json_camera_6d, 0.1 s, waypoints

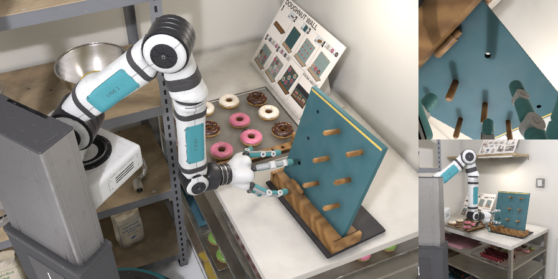R 185 77 1429, 90 -11 41, 21 -73 -65, 135, tips 0 -114 131, 111 -36 130, 22 30 158, -44 61 147, -74 -24 147. Base. Camera 1146, -3 -75 -66
{"arm": {"position": [0.185, 0.077, 1.429], "rotation": [-0.371, -0.675, 0.638, 0.212, -0.730, -0.650], "gripper": 0.135, "thumb": [0.000, -0.114, 0.131], "index": [0.111, -0.036, 0.130], "middle": [0.022, 0.030, 0.158], "ring": [-0.044, 0.061, 0.147], "little": [-0.074, -0.024, 0.147]}, "base": [0.000, 0.000, 0.000]}

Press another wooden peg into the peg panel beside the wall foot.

{"arm": {"position": [0.188, 0.080, 1.425], "rotation": [-0.311, -0.824, 0.473, 0.301, -0.557, -0.774], "gripper": 0.145, "thumb": [0.000, -0.123, 0.125], "index": [0.112, -0.036, 0.129], "middle": [0.027, 0.037, 0.158], "ring": [-0.045, 0.063, 0.147], "little": [-0.075, -0.024, 0.146]}, "base": [0.000, 0.000, 0.000]}
